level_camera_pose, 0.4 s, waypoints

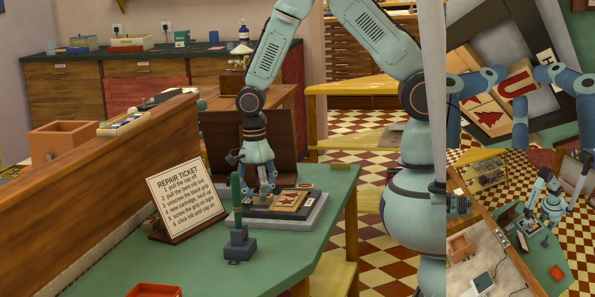R 52 592 1682, 3 100 -3, -20 3 98, 32, tips 0 -24 146, 20 11 145, -22 12 146. Base. Camera 650, -2 26 96, 100 8 0
R513648670503600497480503598032t500500500i500500500m500500500 B500500500

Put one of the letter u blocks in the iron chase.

R509648661503600497480503598018t500508497i496497498m508492496 B500499500
